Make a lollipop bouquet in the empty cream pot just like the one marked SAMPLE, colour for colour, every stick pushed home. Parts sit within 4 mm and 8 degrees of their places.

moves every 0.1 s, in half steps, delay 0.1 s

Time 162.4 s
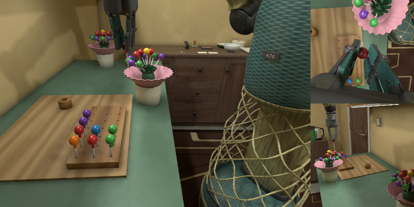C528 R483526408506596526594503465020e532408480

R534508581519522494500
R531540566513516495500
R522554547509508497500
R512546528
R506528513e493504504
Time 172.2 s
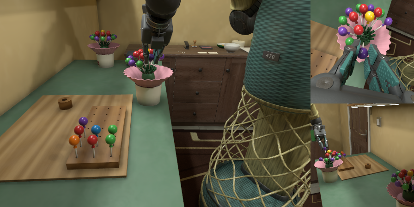C528 R499541412488575564599503515019e540411448

hold
hold
hold
R501502504
R501504508
R499506509
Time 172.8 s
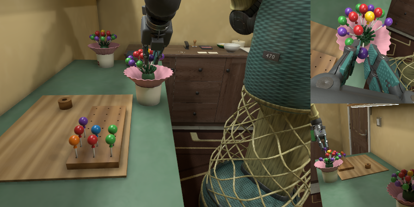C528 R499541413488575565599503515019e540411448

R500508506
R501508504
R501508504
R499510504
R499510504
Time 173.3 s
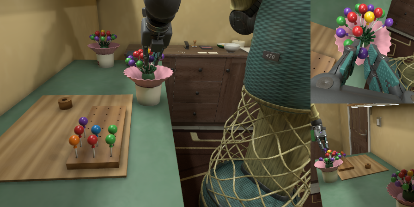C528 R499543414488575565599503515019e540411448

R500510506
R500510506
R498510507
R498510507
R500510506
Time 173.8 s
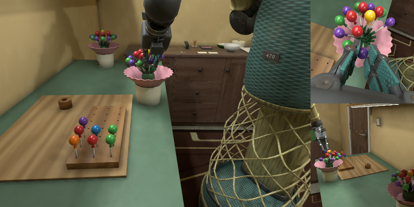C528 R498545416488575565599503515019e539412447

R501508508
R501508508
R500508506
R499508504
R499508504
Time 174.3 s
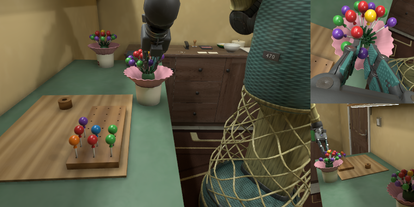C528 R498547418488575565599503515019e538412448

R500502500
hold
R500502500
hold
hold
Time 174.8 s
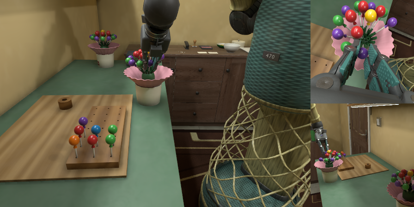C528 R498547418488575565599503515019e538412448

hold
R494502500500510500500
R487502498500522500500
R480502498500530500500
R477502501500532500500
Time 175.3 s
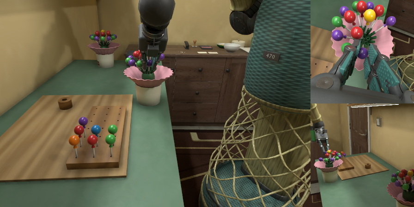C528 R496547418496575566600503504019e535414447

R476502504501532502500
R478502503501532502500
R479502505501532502500
R479504507501532502500e475512515
R480504509500530500500e476512517
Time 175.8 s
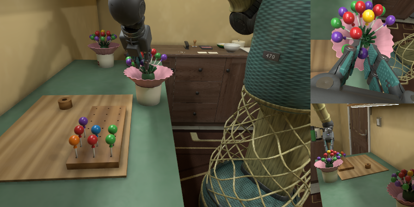C528 R490547418516575564596503472019e528419449

R484502508500524500500e485508511
R491502505501514502500
hold
hold
hold
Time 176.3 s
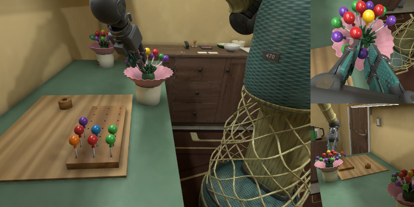C528 R487547419526575561591503458019e526420450

hold
R500504500500498500510
hold
R500502500500500500500
hold
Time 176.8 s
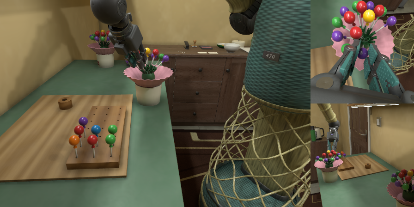C528 R487547419526575561591503458019e525421450

hold
hold
R499496496
R496488489
R489478474498498501500
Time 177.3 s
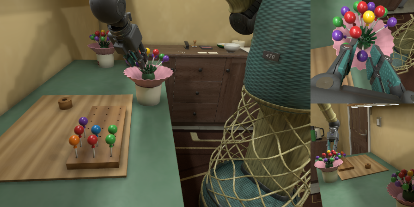C528 R487546418526575561591503458030e526420450

R483468457496496501500
R481476439491492503500
R486500429480486505500
R489520425473482507500
R489528425471482508500e491504510
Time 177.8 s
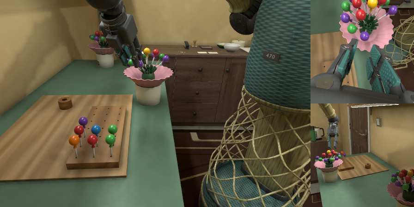C528 R483543402517584552594501467030e527420448

R489530425470482506500
R489532425470480506500
R489532424471480508500
R491530423469480508500
R491530425468480507500
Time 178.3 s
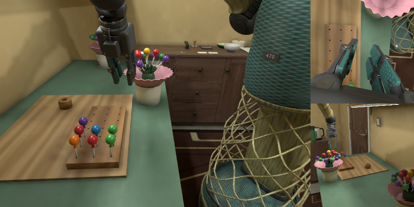C528 R479550381504595530599501485030e523424447

R489530425468480507500
R489530425469482508500
R491528425469482508500
R493534429471482508500
R491542437475482506500
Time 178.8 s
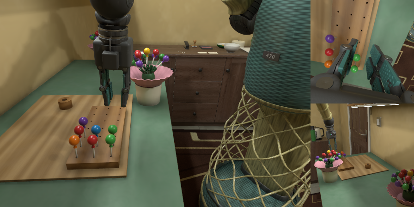C528 R477558361494600504600506501030e518429446

R495544453480486505500e475526500
R499540477488494502500
R500528494
hold
hold
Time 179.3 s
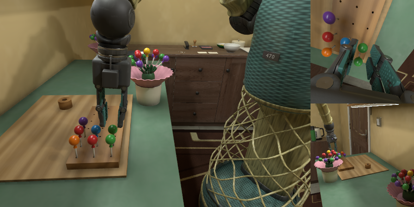C528 R476565355492600494599508506030e514434445

hold
hold
hold
R501502502
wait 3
R500510500
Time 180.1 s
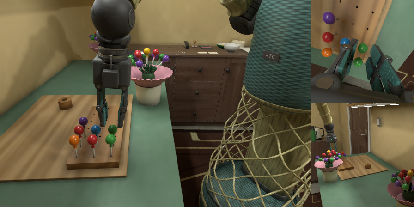C528 R476565355492600494599508506030e514434445

R500518500
R500526500
R501528502
R503524501
R502518499
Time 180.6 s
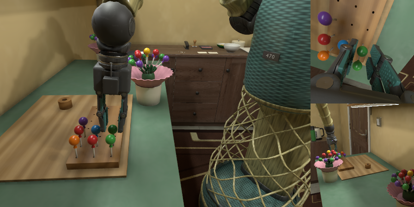C528 R476571356492600494599508506030e513437443

R502510499
R500504500
R500502500
R500502500500500500482
hold
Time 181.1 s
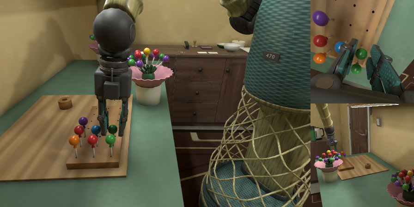C528 R476572355492600494599508506029e513437442

hold
hold
R502498499
R502486499
R503472501
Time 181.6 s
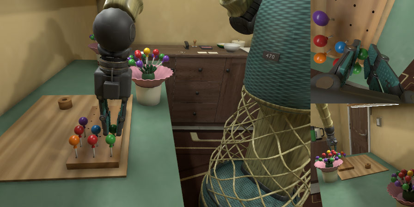C528 R476571355492600494599508506019e513436443

R505452509503500501500
R508438518506500500500
R518438540517500501500
R528450564528498501500
R535458579534498501500e547452507
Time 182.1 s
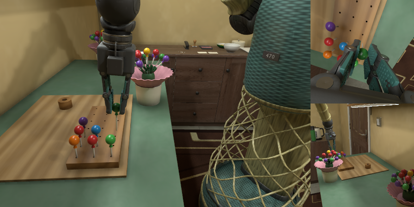C528 R480556364491599505599508508019e521426447

R538462582537498502500e547456503
R538464586539498502500
R538464586540500501500
R537464585540500501500
R537464585539498502500
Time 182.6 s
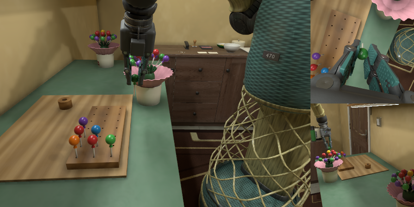C528 R490546387489592538599507512019e534415447

R537462585538498500500
R537464585538498500500e547474495
R531480578534500501500e538482493
R522496571526500502500e527488493
R509512552517500501500e511494496
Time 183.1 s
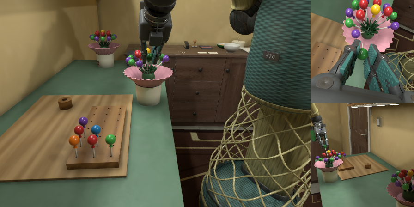C528 R499539409488577563599503515019e545409445

R502520531
R498518513
hold
hold
hold
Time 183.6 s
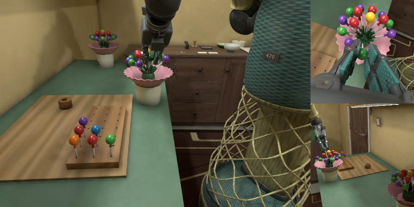C528 R499541413488575565599503515019e544410444

R501504502
R500506506
R499506509501502497500
R499506509
R499508504
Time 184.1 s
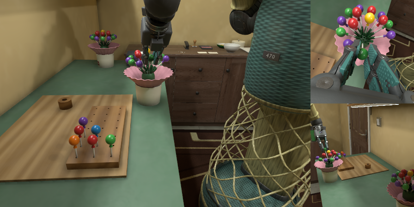C528 R498542415489575566599502514019e543410445

R501510502
R501510502
R500510506
R500510506
R500510506
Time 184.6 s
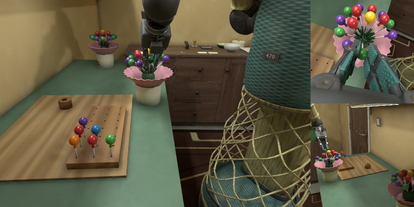C528 R498545416489575566599502514019e543411444

R500510506
R500510506
R499510509
R499510509
R500508506
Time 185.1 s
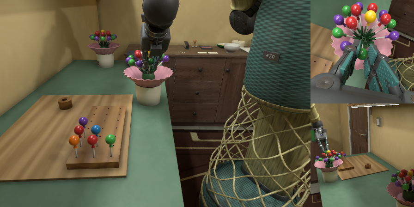C528 R498547418489575566599502514019e542411444

R500508506
R500508506
R499508504
R500502500
hold
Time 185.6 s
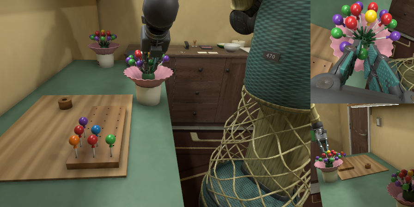C528 R498548418489575566599502514019e541412444

hold
hold
hold
hold
R494502500500510500500
R487502500500520500500
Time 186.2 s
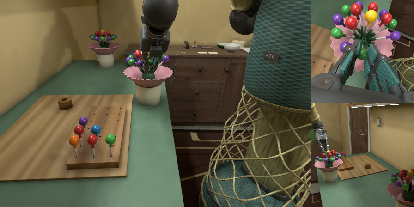C528 R498548419491575566599502512019e541412444

R481502500500528500500
R479502501501530502500
R480502503501530502500
R480504503501532502500
R479504505501532502500
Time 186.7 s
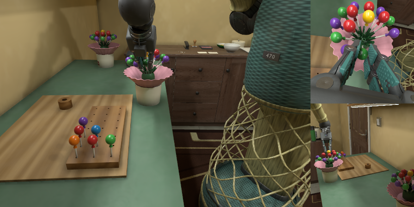C528 R493547419510575565599501483019e534416444

R479504507501530502500
R482504508501528502500
R486504509500524500500
R491504505
Re498498507
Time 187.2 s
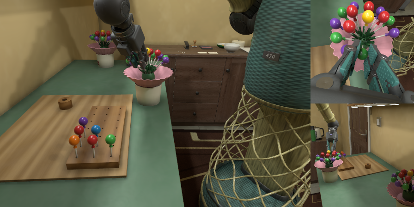C528 R488547420526575561592501461019e529419446

R501504502501500502500
hold
hold
R500502500
hold
hold
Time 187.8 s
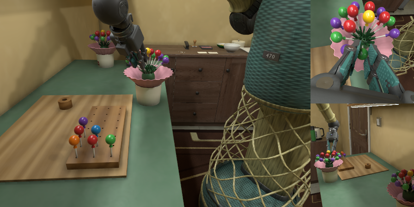C528 R488547420525575561592501460019e529419447

hold
R500502500500500500510
hold
hold
hold
hold
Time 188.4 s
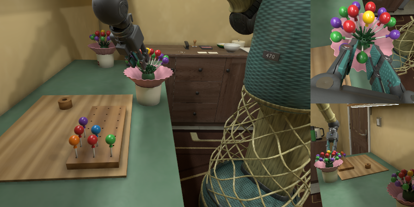C528 R488547420525575561592501460029e528419447

R498494494
R493484485
R487472468498498501500
R479468452494496502500
R470484436487490505500
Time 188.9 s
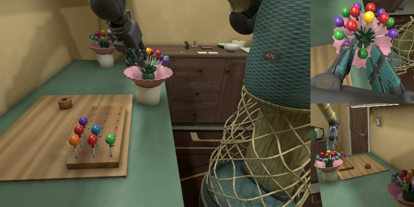C528 R486543415524576560592501461029e530419446

R462508426479486507500
R459524423473484507500
R459530423471482508500
R460530425469480508500
R459530423469480508500e474516511
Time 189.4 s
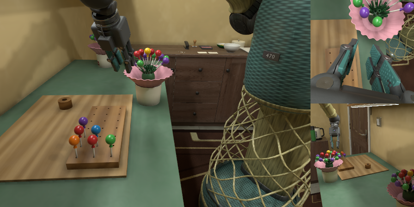C528 R475546395512588545597500474029e525423444

R458530421469482508500e472520512
R458532421469482508500e473522509
R459532423469480508500e473522507
R461530422469480508500e471522508
R460530421467482509500e471526508
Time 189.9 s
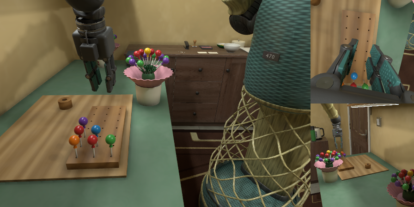C528 R464553374499598521600503492029e517431444

R459532423467482509500e469530508
R462536431472484510500e468532507
R469540441475486508500e469534502
R483542462484490503500e478528499
R492538484492496503500e489516498
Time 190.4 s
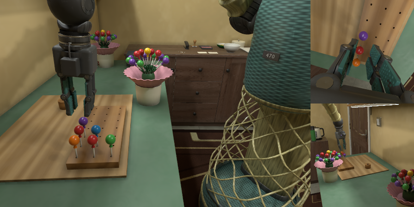C528 R454561355491600496599509505029e509441444

R499524496e496504501
Re499498504
hold
hold
R500512500
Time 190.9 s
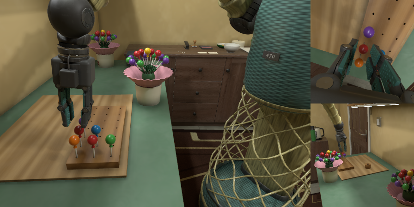C528 R454565354490599494599510505029e508442443

R502518499
R501524497
R499526498499498498500
R500524500
R500518500498500501500
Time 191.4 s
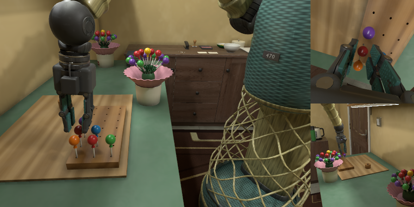C528 R454570354491599494599509506029e506445442

R502510499
hold
hold
R500504500500500500483
R500502500
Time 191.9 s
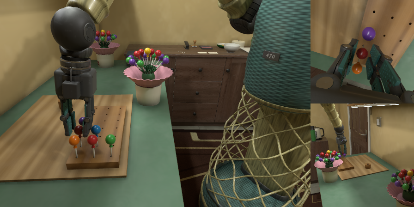C528 R454572354491599493599510506029e506445442

hold
hold
R501500502
R501488502
R503472501
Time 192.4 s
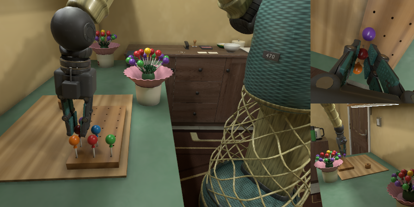C528 R454571354491599493599510506019e506445443

R504448505
R507428508502502499500
R513414519504504499500
R518408534506508498500
R526414550509512497500
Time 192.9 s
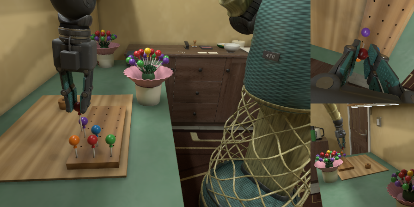C528 R456551359491599495600509503019e513433449

R535426564513516495500
R539442578515520495500
R542456587516522492500e541448545
R544464593516524492500e539452546
R544470597518524492500e541454541
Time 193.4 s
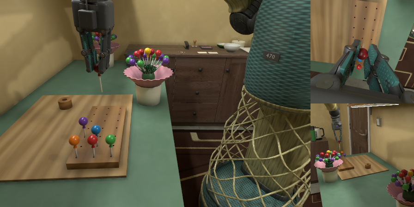C528 R467536380496600509599505485019e525417461

R546472596519524494500e544456536
R547474594521524493500
R547472596521526493500
R547474596518526492500
R547478596518524492500
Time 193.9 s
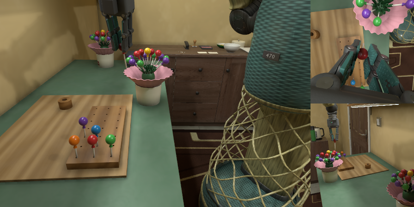C528 R480528406506597524593504464019e537406471

R546490592517522494500
R537518578513518495500e523484524
R531544561511512496500e503498514
R520548540e495502504
R508538518e496502499
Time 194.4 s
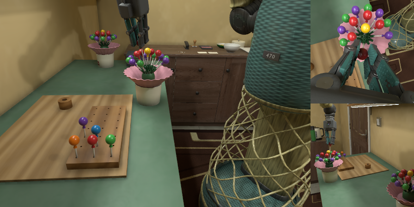C528 R489533425513593533588504452019e541403475

R504520507e497500499
Re503498501
hold
hold
R502502499
R505504502501500502500
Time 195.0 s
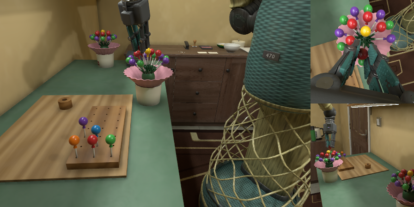C528 R490535426513593533588505452019e540404475

R506506504
R503508503
R500510500
R500510500
R503510501
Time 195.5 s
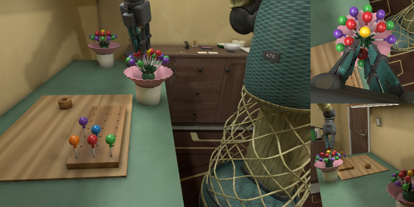C528 R490537426513593533588505452019e540404474

R503510503
R503512503
R501514504
R501512504
R503512503
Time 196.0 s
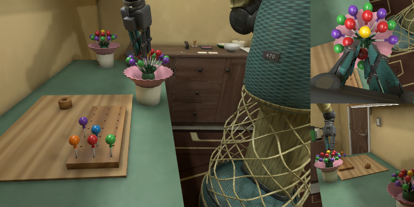C528 R491540427513593533588505452019e539404474

R503512503
R501512504
R501512504
R501510502
R503508501
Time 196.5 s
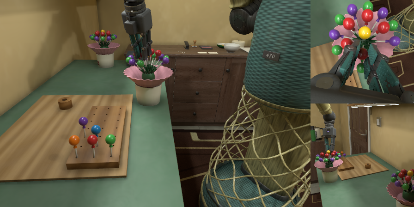C528 R491542428513593533588505452019e538405473

R500502500
hold
R500502500
hold
hold
hold
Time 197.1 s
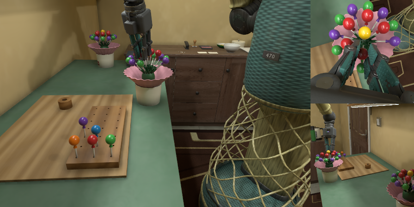C528 R491542428513593533588505452019e539405473

R500502500500500500510
hold
hold
hold
R499498498
